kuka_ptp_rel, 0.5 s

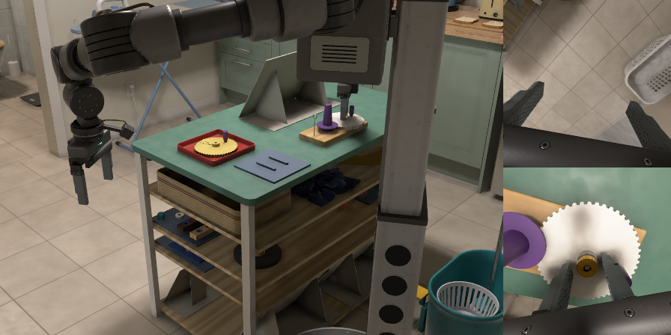R joints 12 84 -99 73 -3 11 -87, 93 -721 71, 0 0 -100, -5 -100 0, 40. L joints 83 34 -105 82 -70 -3 138, 558 299 234, 0 0 -100, 0 100 0, 110. Torso joints 944. Base. Camera -56 1351 846, 21 -87 -44, -97 -23 -1

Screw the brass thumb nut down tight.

R: PTP_REL {A1 1.92, A2 -0.29, A3 -2.56, A4 -0.34, A5 0.66, A6 0.02, A7 -45.20}
